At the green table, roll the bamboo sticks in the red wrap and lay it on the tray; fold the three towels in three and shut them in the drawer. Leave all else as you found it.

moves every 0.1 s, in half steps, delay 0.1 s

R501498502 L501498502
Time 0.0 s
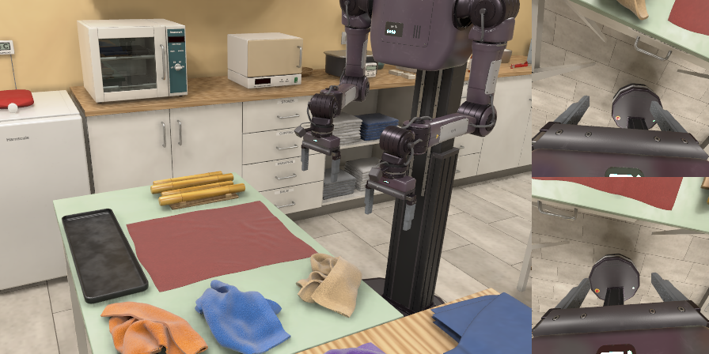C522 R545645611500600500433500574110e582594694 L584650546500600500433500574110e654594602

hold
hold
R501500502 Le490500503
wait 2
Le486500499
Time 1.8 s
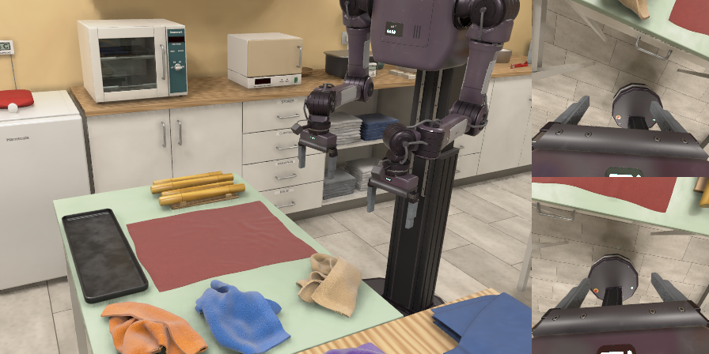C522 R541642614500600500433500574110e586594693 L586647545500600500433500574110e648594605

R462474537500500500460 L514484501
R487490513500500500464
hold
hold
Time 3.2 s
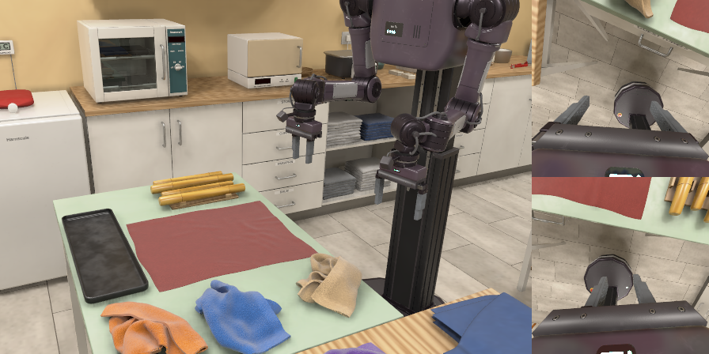C522 R533637622500600500433500574045e591593689 L589642545500600500433500574110e646594609

hold
B502500499
B507502496
L500500500 B515504492
B524506488
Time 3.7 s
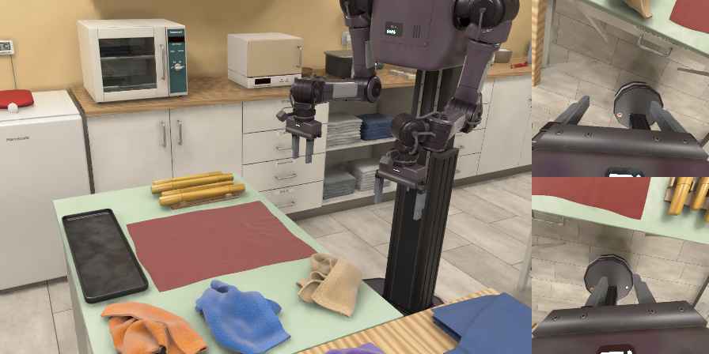C522 R532637622500600500433500574045e590593688 L588642545500600500434500575110e645594608

B532508484
B538510480
B544511477
B548511475
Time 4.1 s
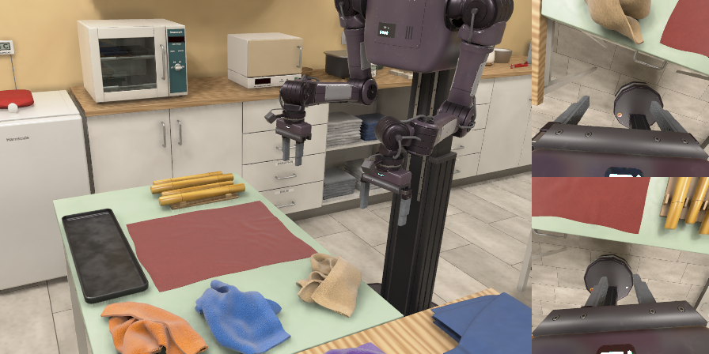C522 R523637615500600500437500577045e584593679 L575642535500600500437500578110e635594596

B551511473
B553512472
B554513472
B553512472
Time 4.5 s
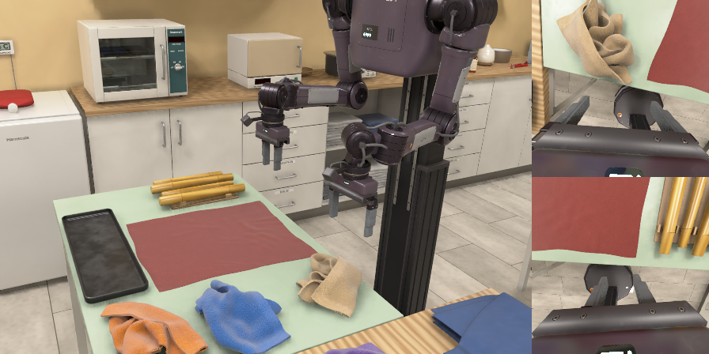C522 R506637605500600500443500582045e573593664 L552642521500600500444500583110e617594577

B550511473
B546511475
B541510478
B536509482
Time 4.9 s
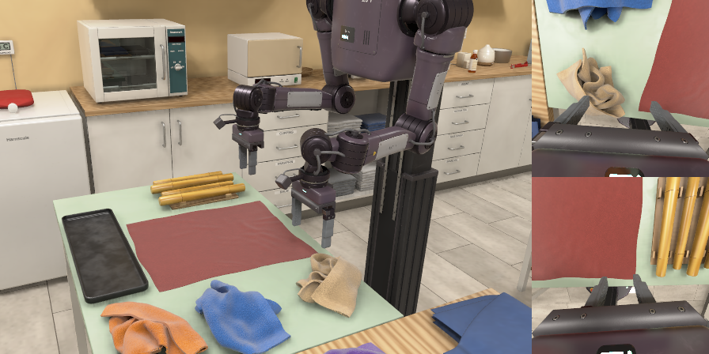C522 R489637596500600500450500587045e560593650 L528642509500600500451500587110e597594560

B529507485
B521505489
B512503493
R504498504
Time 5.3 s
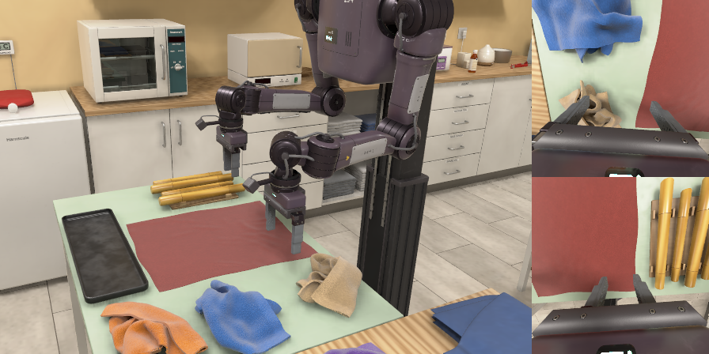C522 R478637592500600500454500589045e552593642 L513642503500600500455500589110e585594550

hold
hold
hold
hold
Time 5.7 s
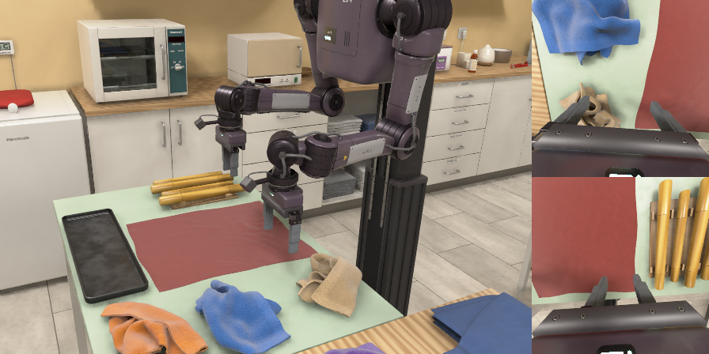C522 R478637593500600500455500589045e552593642 L513642503500600500456500590110e584594550

hold
hold
hold
hold
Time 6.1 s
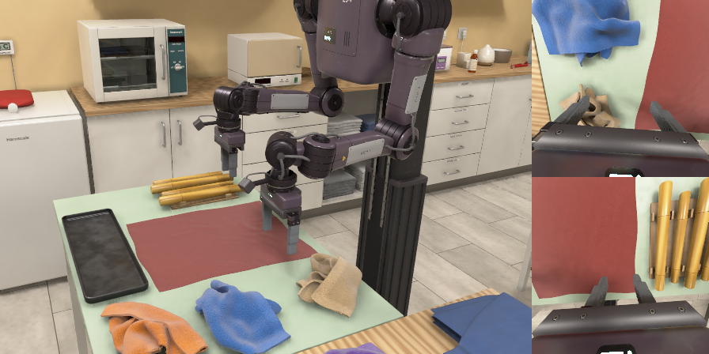C522 R477637592500600500455500589045e551593641 L512642503500600500456500590110e584594549

hold
hold
hold
Re501500484
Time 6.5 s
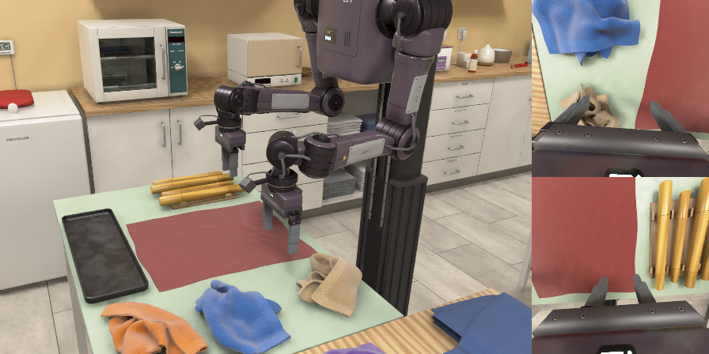C522 R478637592500600500455500589045e552593641 L512642503500600500456500590110e584594549

R500500503500500500494
R479508522e492500482
R453520544e480502478
R439528555e468504478
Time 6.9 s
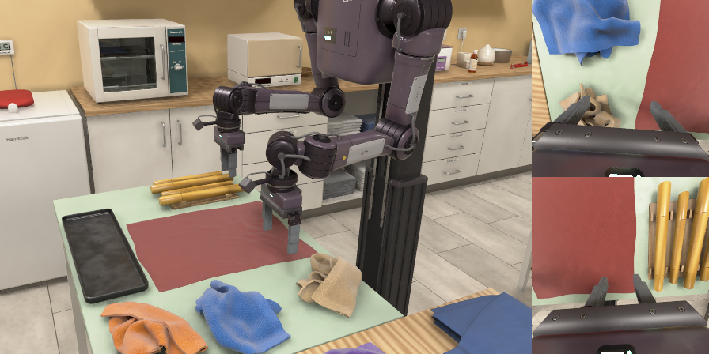C522 R476638594500600500455500589045e551593638 L512642503500600500456500590110e584594549

R435528557e461506488
R437526558e456504500
R438528557501502501500
R456540547
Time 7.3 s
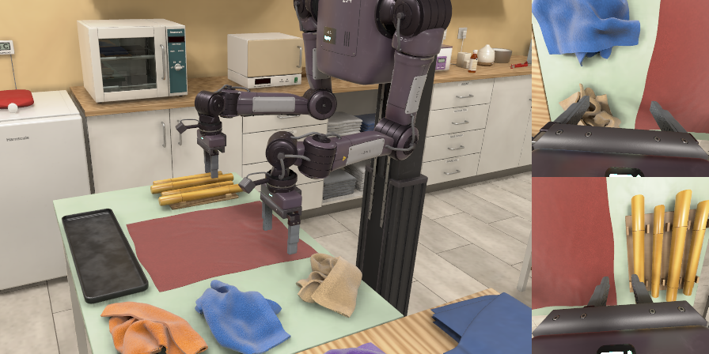C522 R461644606501600500455501589039e544594635 L512642503500600500456500590110e584594549

R477554536
R492540520
R500514508
hold
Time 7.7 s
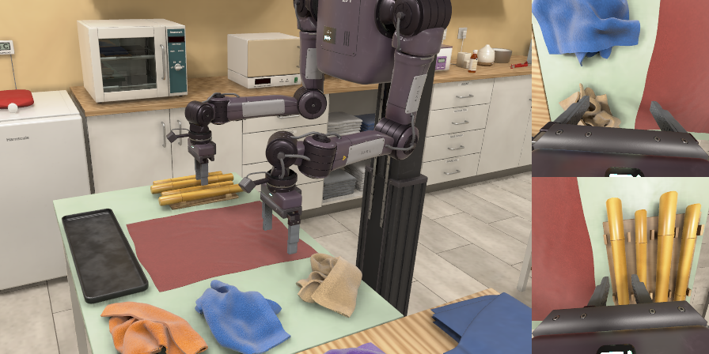C522 R455654614501600500456500590039e538594640 L512642503500600500456500590110e584594549

hold
hold
hold
R503520500
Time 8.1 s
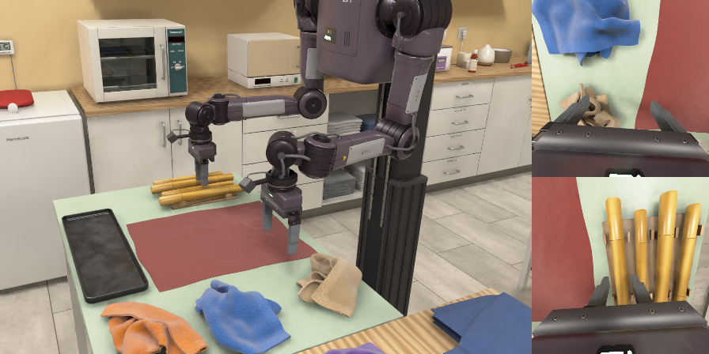C522 R455654614500600500456500590039e538594640 L512642503500600500456500590110e584594549

R503538500
R501544501
R501540501
R501524501
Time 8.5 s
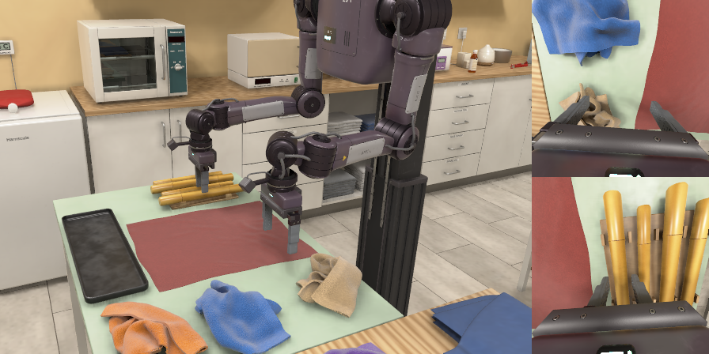C522 R455661614500600500456500590039e537594644 L512642503500600500456500590110e584594549

hold
hold
hold
hold
hold
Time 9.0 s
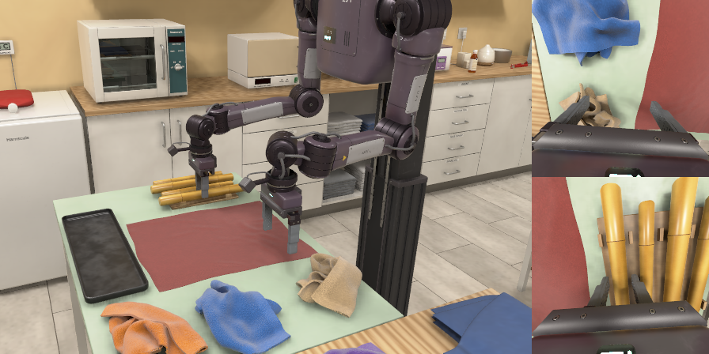C522 R455664614500600500456500590039e536594646 L512642503500600500456500590110e584594549

R501498501500500500496
hold
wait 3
R501500499500500500496
hold
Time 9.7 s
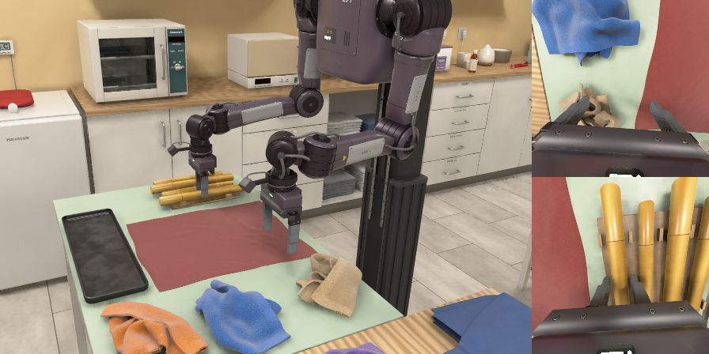C522 R455664614500600500456500590031e536594645 L512642503500600500456500590110e584594549

R501498501499500501496
hold
R503498500500500500496
hold
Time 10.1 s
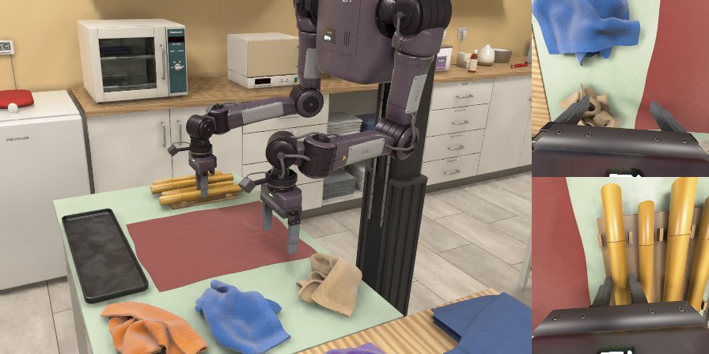C522 R455664614500600500456500590029e536594646 L512642503500600500456500590110e584594549

hold
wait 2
R500476500
R501454499
R503446500
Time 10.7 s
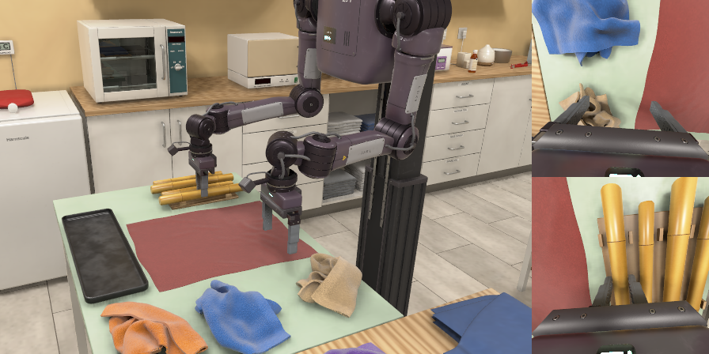C522 R455662614500600500456500590029e536594645 L512642503500600500456500590110e584594549

R504448498500498500500
R505460480500488500500
R503474462500478500500
R504482455500474500500
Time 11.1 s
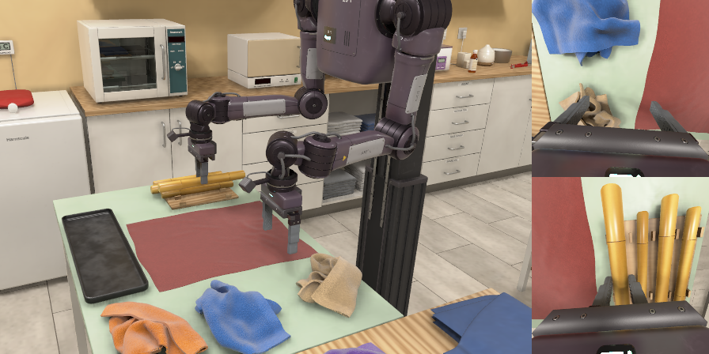C522 R455652612500600500452500588029e538594639 L512642503500600500456500590110e584594549

R504484455500472500500
R507492452500468500500
R507500449500466500500
R506504450500466500500
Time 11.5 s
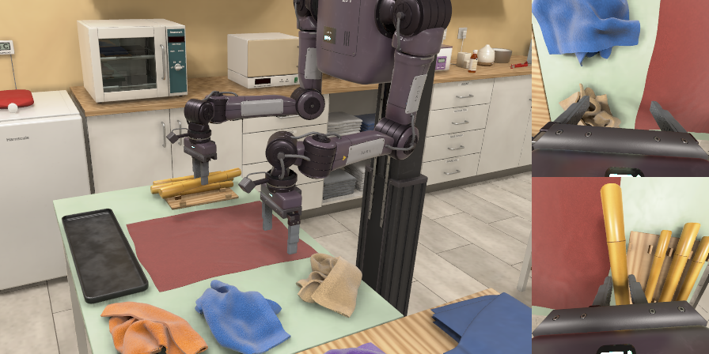C522 R456649602500600500434500575029e536594636 L512642503500600500456500590110e584594549

R506504450499466501500
R504504449499466501500
R506502447500464500500
R506502447500464500500
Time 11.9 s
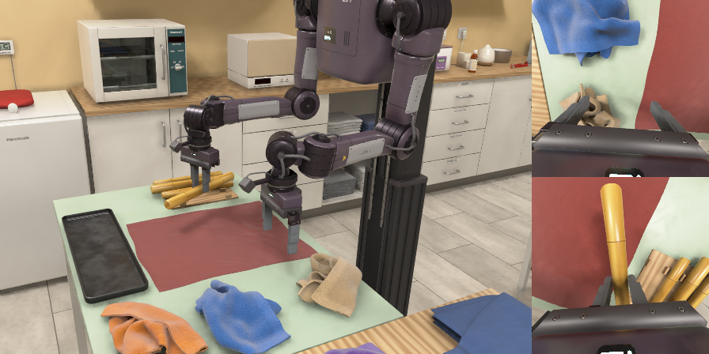C522 R457651590500600500416500555029e531594635 L512642503500600500456500590110e584594549

R507504449500466500500
R506504450500466500500
R506502450500466500500
R506502450499466499500
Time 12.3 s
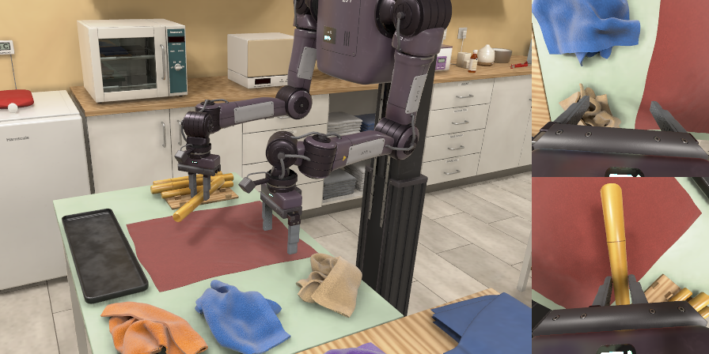C522 R458652578500600500405500530029e524593632 L512642503500600500456500590110e584594549

R504504449497464500500
R506504447499464501500
R506502450500466500500
R506502450500466500500
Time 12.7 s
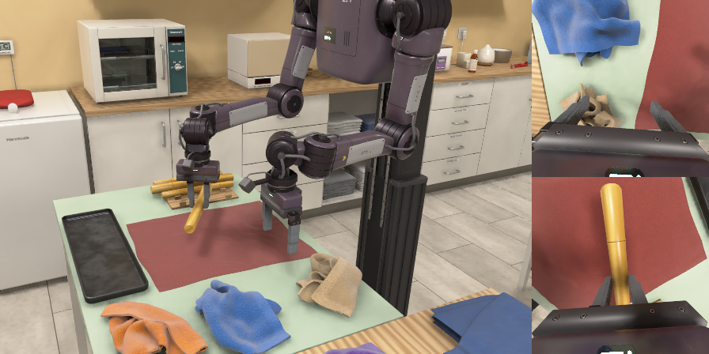C522 R458653567500600500400500503029e517590628 L512642503500600500456500590110e584594549

R504502449500466500500
R504502449500464500500
R507502449497464500500
R507502449497466500500
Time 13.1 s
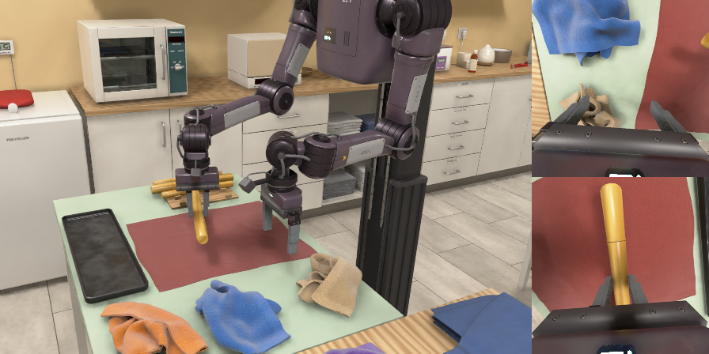C522 R459654555500600501403500476029e510586622 L512642503500600500456500590110e584594549

R504504455500468500500
R502514474500480500500
R501524493
R501528501499500501500
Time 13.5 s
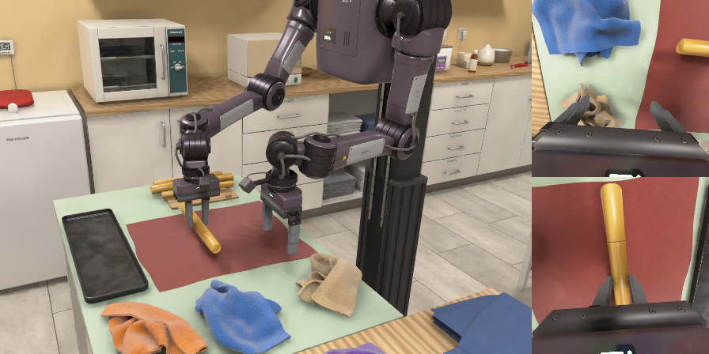C522 R460656546500600500411501455029e504581616 L512642503500600500456500590110e584594549

R502526504
R502528504
R501526501
R501514501
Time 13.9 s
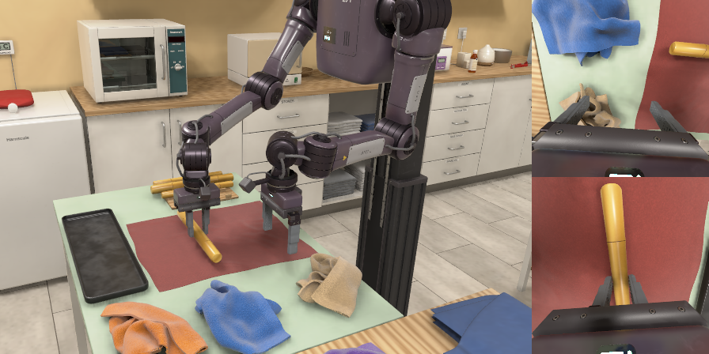C522 R460663546500600500411500455029e502581616 L512642503500600500456500590110e584594549

hold
hold
hold
hold
hold
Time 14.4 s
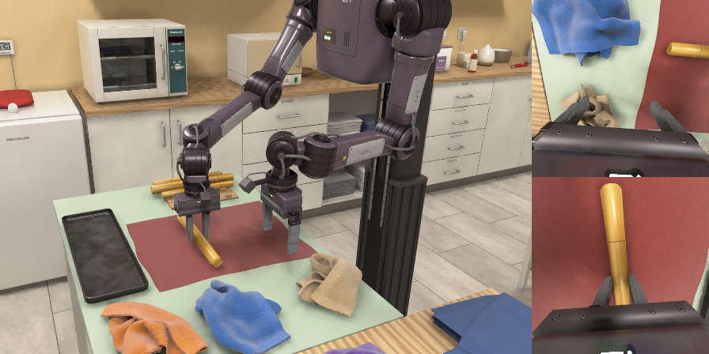C522 R460665546500600500411500455029e502580616 L512642503500600500456500590110e584594549

R503496503
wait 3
R500500503
hold
R501500501
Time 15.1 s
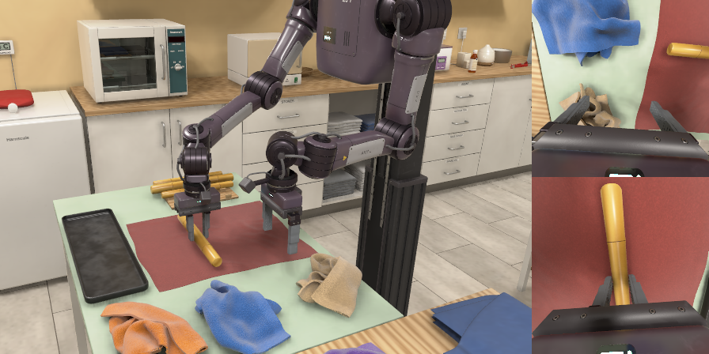C522 R460666546500600500410500455029e502580616 L512642503500600500456500590110e584594549

hold
hold
R501498501500500500510
hold
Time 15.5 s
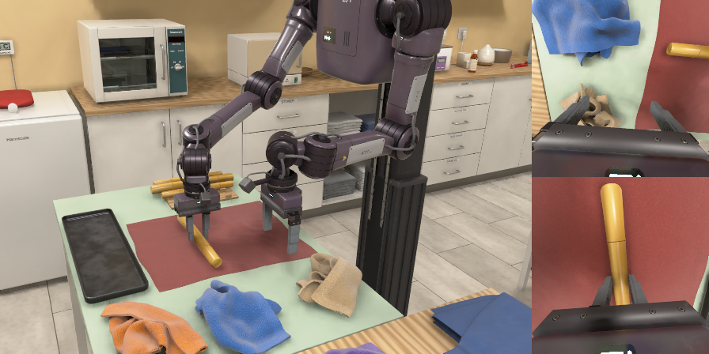C522 R460666546500600500411500455029e502580616 L512642503500600500456500590110e584594549

hold
R503498503
hold
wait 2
R501474501
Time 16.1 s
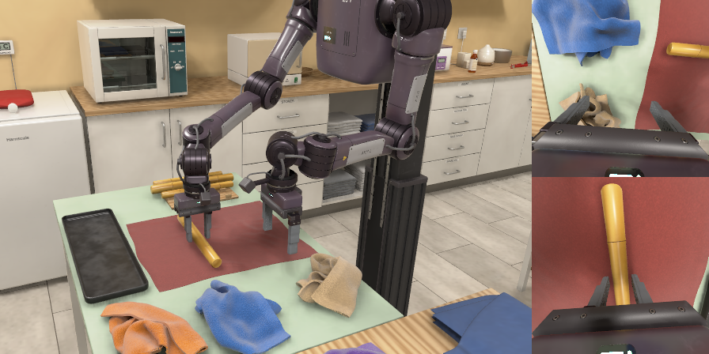C522 R460666546500600500411500455039e502580616 L512642503500600500456500590110e584594549

R501452501
R503444503
R503448508500502500500
R495466531500514500500
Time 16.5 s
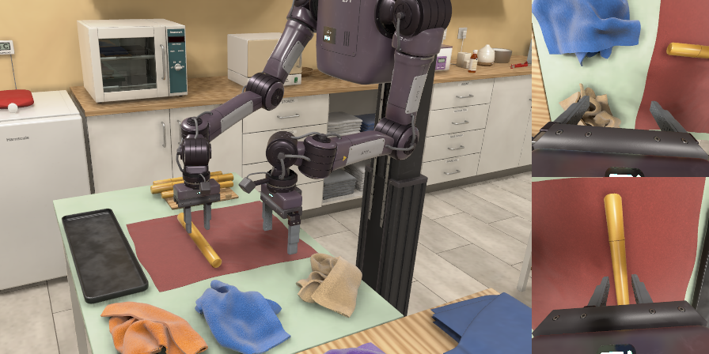C522 R460658546500600500411500455039e504582617 L512642503500600500456500590110e584594549

R492488555500528500500
R489500570501534499500
R491500571501534499500
R491498568500534500500
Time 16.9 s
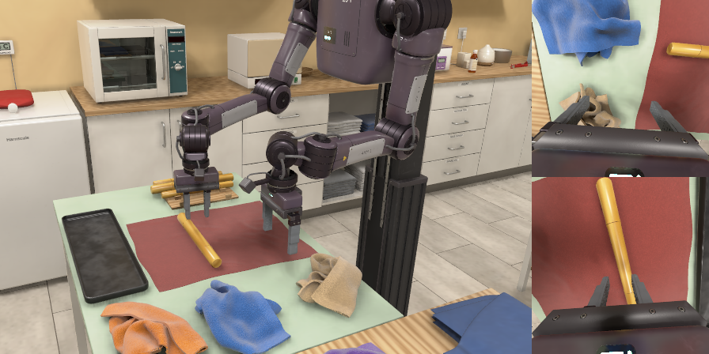C522 R458654556500600500404500472039e509586623 L512642503500600500456500590110e584594549

R491498568500534500500
R491498568500534500500
R491498568500534500500
R488498568500534500500
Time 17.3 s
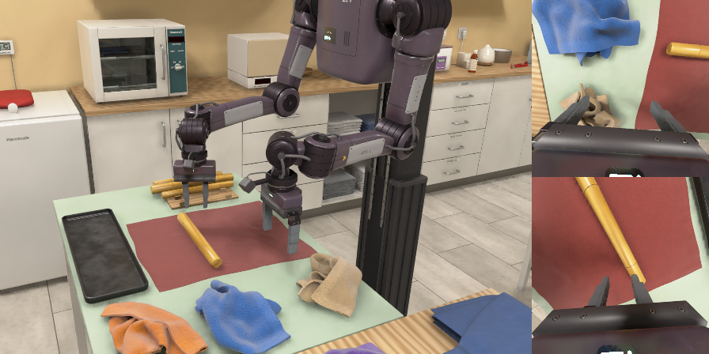C522 R456653571500600500400500498039e516590630 L512642503500600500456500590110e584594549

R488498568500532500500
R491498568500532500500
R491498568501534501500
R491498565501534501500
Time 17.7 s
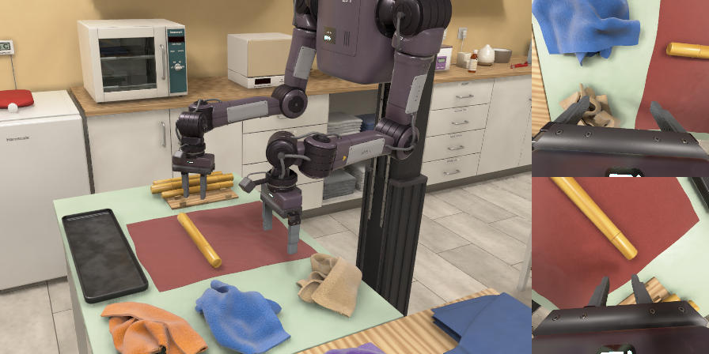C522 R453653586500600499403500523039e523592634 L512642503500600500456500590110e584594549

R489498567500534500500
R489498567500534500500
R491498568500534500500
R491498568500532500500
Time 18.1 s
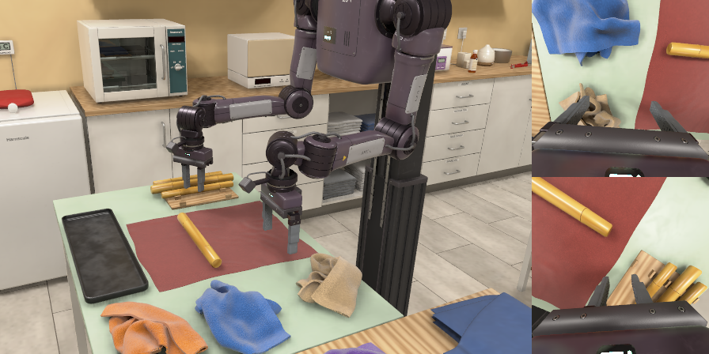C522 R450653601500600500412500548039e527594637 L512642503500600500456500590110e584594549

R491498565500534500500
R491498565501534499500
R489498567503534500500
R489498567501534501500
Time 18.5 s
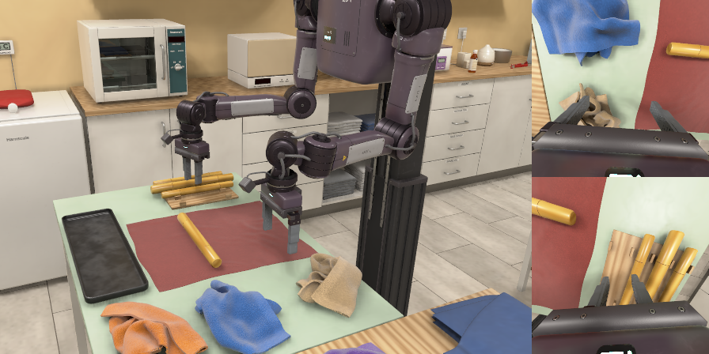C522 R448653616500600499428501569039e530594639 L512642503500600500456500590110e584594549

R491496568500532500500
R491496568500534500500
R490500563501532501500
R494512538501518501500
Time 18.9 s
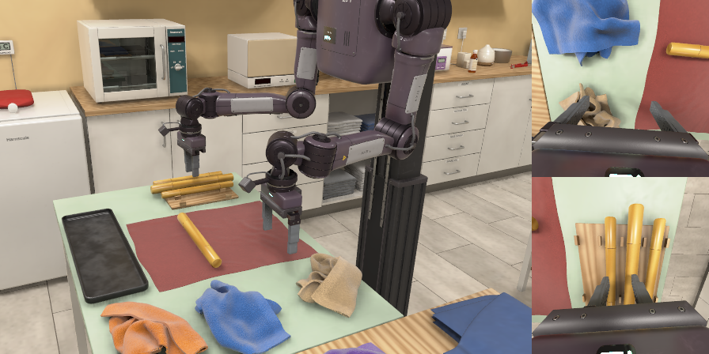C522 R445653631500600500448501585039e531594640 L512642503500600500456500590110e584594549

R500520511500506500500
R501514501
hold
hold
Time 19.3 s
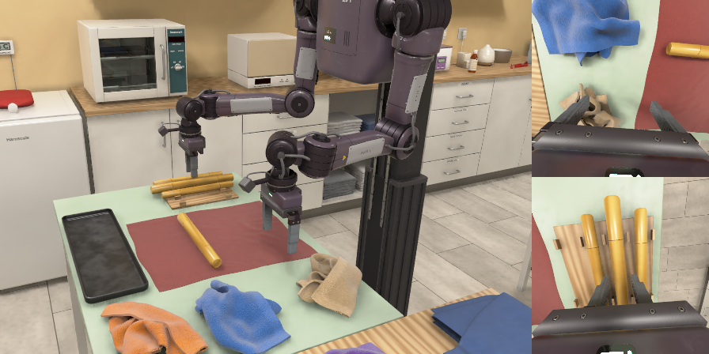C522 R444656636500600500456500590039e531594642 L512642503500600500456500590110e584594549

hold
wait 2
R503498497
hold
R503498497
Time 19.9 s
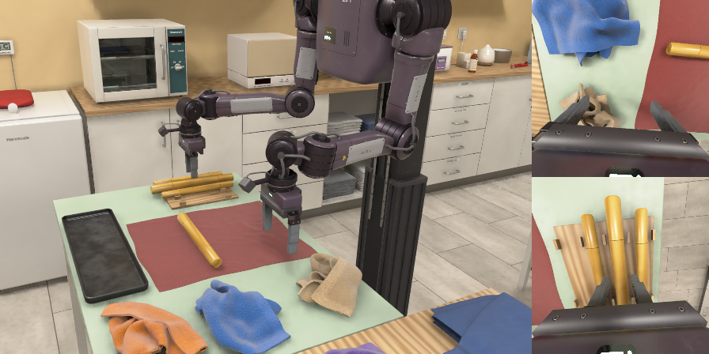C522 R444656635500600500456500590039e531594642 L512642503500600500456500590110e584594549

hold
hold
R494500521500500500496
R483500542
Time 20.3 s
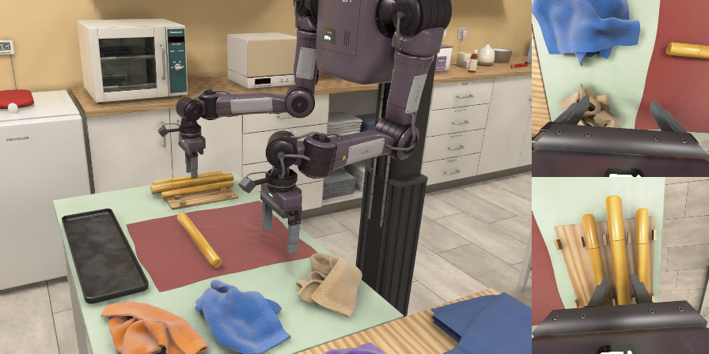C522 R444656636500600500455500590039e531594642 L512642503500600500456500590110e584594549

R479498549
R481502546
R489514529
R499528510
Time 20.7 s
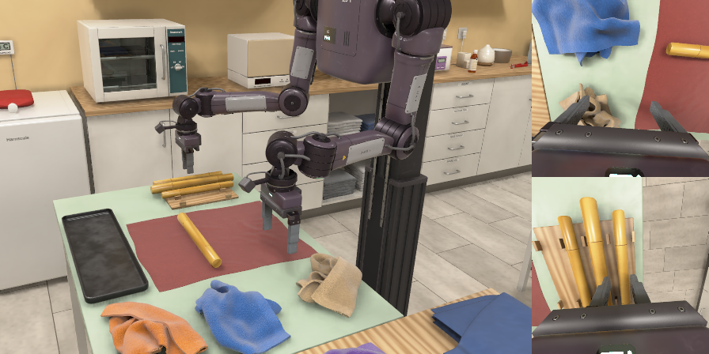C522 R439657646500600500455500590035e526593644 L512642503500600500456500590110e584594549

R503534503e489498529
R503532500
R503518500
hold
